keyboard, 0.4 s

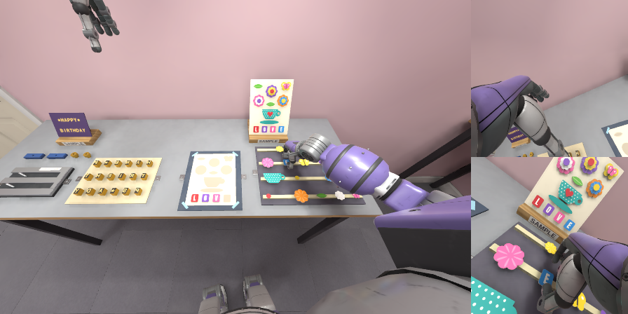R 227 558 426, 0 100 -1, -2 1 100, 26, tips 16 18 107, 16 76 107, 6 43 74, -10 40 66. L -285 104 418, 0 100 0, 20 0 -98, 96, tips 15 12 123, 21 -106 124, 4 -106 125, -13 -107 122. Base. Head -11 52. Camera 596, 0 78 62, 100 0 0

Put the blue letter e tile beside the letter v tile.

R> d8 f8 w5 x1
